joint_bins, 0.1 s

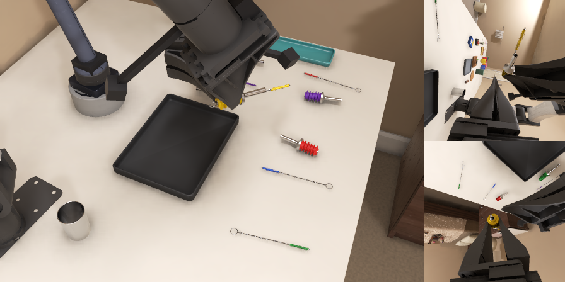R joints 41 -3 92 58 84 -11, 318 -65 203, 34 43 -84, -81 59 -2, 19. L joints 56 -6 156 -56 76 -93, 297 -43 174, 35 -93 -6, -1 -7 100, 0. Camera 509 -430 580, -34 57 -75, 86 50 -1

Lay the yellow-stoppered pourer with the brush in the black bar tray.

127 118 145 119 123 134 30 121 121 130 146 128 124 0
